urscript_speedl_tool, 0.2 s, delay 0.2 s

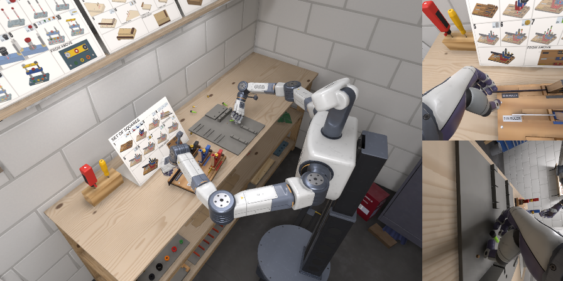R 138 1245 1457, -50 86 -8, 16 0 -99, 13, tips 17 27 106, 17 67 107, 6 43 74, -10 40 66, -21 39 60. L -185 1105 949, 27 91 32, 96 -24 -11, 18, tips 15 -31 124, 21 -64 125, 4 -63 125, -12 -64 122, -27 -66 110. Base. Camera 1253, 0 70 72, 100 1 0

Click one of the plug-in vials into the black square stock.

speedl(in_tool([0.000, 0.000, 0.000, 0.00, 0.00, 0.00]), a=5) # right
rq_move(237) # right
set_thumb([0.000, 0.000, 0.000]) # right
set_index([0.000, 0.000, 0.000]) # right
set_middle([0.000, 0.000, 0.000]) # right
set_ring([0.000, 0.000, 0.000]) # right
set_little([0.000, 0.000, 0.000]) # right
speedl(in_tool([0.000, 0.000, 0.000, 0.00, 0.00, 0.00]), a=5) # left
rq_move(206) # left
set_thumb([0.000, 0.000, 0.000]) # left
set_index([0.000, 0.000, 0.000]) # left
set_middle([0.000, 0.000, 0.000]) # left
set_ring([0.000, 0.000, 0.000]) # left
set_little([0.000, 0.000, 0.000]) # left
set_base([0.000, 0.000, 0.00])
